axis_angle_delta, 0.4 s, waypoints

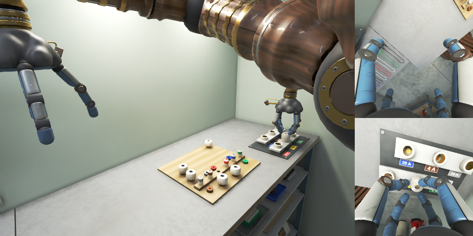R 447 -595 102, 0 0 -100, -53 -85 0, 39, tips 0 -29 179, 30 0 179, 0 30 179, -32 0 179. L 577 453 391, 0 0 -100, 0 -100 0, 195, tips 0 110 179, 110 0 179, 0 -110 179, -110 0 179. Base. Camera 95 468 501, 74 -61 -30, -65 -76 -5

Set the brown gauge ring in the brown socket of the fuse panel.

right position: 0.6 9.0 0.0; rotation: 0.00 0.00 1.00 25.4; gripper: 2.8; thumb: 0.0 0.4 -0.2; index: -0.5 0.0 -0.2; middle: 0.0 -0.6 -0.2; ring: 0.7 0.0 -0.2
left position: 0.0 0.0 0.0; rotation: -0.77 -0.63 -0.14 0.1
base: 0.0 0.0 0.0
